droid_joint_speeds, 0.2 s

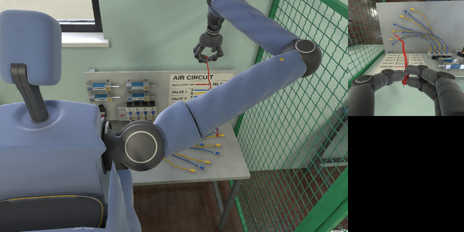R joints 138 67 -125 103 -84 10 37, 732 -581 597, 26 -2 -97, 8 100 0, 3, tips 0 -15 159, 15 8 161, -15 13 161. Torso joints 914. Base. Camera -428 -253 1289, 73 -11 -68, -11 -99 5

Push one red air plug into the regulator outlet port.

[0.26, -0.09, -0.22, 0.48, 0.19, 0.10, 0.29, 1.00, 0.000, 0.005, -0.002, 0.000, -0.006, 0.000, 0.000, -0.005, -0.002, -0.001, 0.000, 0.000, 0.00]
